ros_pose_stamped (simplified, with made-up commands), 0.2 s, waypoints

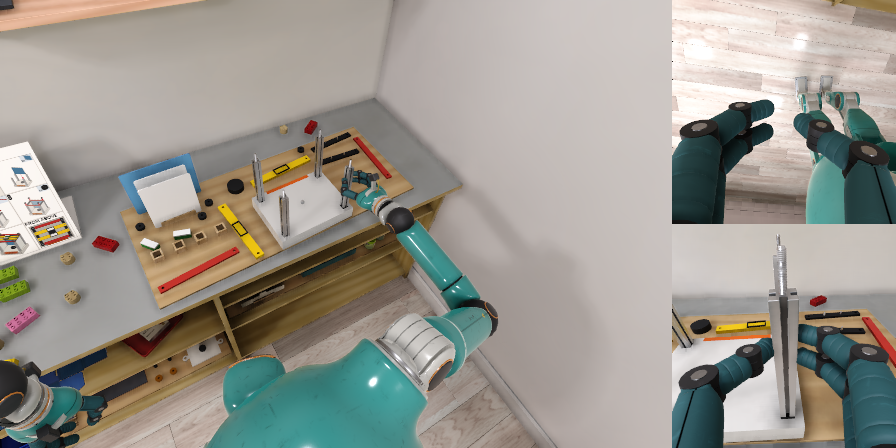R 485 -571 187, 96 -15 -23, -15 -99 1, 13, tips 0 -15 144, 12 16 146, -12 16 145. L 298 238 250, -1 -1 -100, -10 -100 1, 16, tips 0 17 145, 12 -16 147, -12 -17 146. Base. Camera -38 31 1001, 41 -45 -79, -66 -75 8
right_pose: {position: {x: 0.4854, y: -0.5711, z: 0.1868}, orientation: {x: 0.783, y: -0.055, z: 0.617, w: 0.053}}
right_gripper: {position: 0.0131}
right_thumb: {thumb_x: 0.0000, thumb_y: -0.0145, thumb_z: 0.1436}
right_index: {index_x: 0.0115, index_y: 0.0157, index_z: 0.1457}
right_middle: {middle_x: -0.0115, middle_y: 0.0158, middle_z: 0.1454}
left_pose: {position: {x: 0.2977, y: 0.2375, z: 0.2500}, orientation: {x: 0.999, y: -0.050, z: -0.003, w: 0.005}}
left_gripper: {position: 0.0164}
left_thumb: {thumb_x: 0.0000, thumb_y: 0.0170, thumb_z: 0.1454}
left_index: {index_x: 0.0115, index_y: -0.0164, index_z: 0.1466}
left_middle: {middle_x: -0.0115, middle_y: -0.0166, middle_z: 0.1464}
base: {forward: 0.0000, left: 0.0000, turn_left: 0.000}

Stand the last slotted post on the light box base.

right_pose: {position: {x: 0.4854, y: -0.5711, z: 0.1818}, orientation: {x: 0.783, y: -0.055, z: 0.617, w: 0.053}}
right_gripper: {position: 0.0000}
right_thumb: {thumb_x: 0.0000, thumb_y: 0.0155, thumb_z: 0.1266}
right_index: {index_x: 0.0115, index_y: -0.0112, index_z: 0.1327}
right_middle: {middle_x: -0.0115, middle_y: -0.0102, middle_z: 0.1333}
left_pose: {position: {x: 0.2976, y: 0.2376, z: 0.2500}, orientation: {x: 0.999, y: -0.050, z: -0.003, w: 0.005}}
left_gripper: {position: 0.0167}
left_thumb: {thumb_x: 0.0000, thumb_y: 0.0169, thumb_z: 0.1455}
left_index: {index_x: 0.0115, index_y: -0.0165, index_z: 0.1466}
left_middle: {middle_x: -0.0115, middle_y: -0.0162, middle_z: 0.1464}
base: {forward: 0.0001, left: -0.0001, turn_left: 0.000}
